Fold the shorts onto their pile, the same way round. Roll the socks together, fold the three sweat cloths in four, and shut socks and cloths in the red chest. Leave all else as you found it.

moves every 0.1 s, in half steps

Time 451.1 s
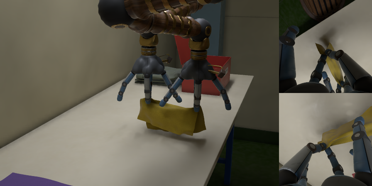C517 R508610608500600500488500401000t500491680i623500675m500509679r385500677e583508672 L553610585500600500489500401000t500512681i616500677m500494682r371500671e486515508

R518476525 L516476525
R509484517 L511484515
hold
R500498496
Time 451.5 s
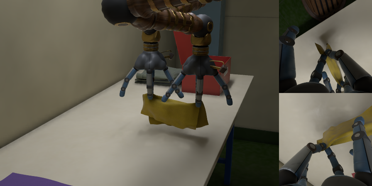C517 R510608611500600500488500401000t500491680i623500675m500509679r385500677e587506674 L554607588500600500489500401000t500512681i616500677m500494682r371500671e488514511

hold
hold
hold
hold
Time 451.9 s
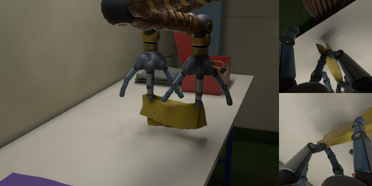C517 R510608611500600500488500401000t500491680i623500675m500509679r385500677e587506674 L554607588500600500489500401000t500512681i616500677m500494682r371500671e488514511

hold
hold
hold
hold
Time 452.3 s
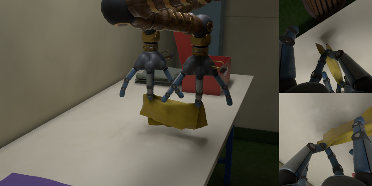C517 R510608611500600500488500401000t500491680i623500675m500509679r385500677e587506674 L554607588500600500489500401000t500512681i616500677m500494682r371500671e488514511

hold
hold
hold
hold
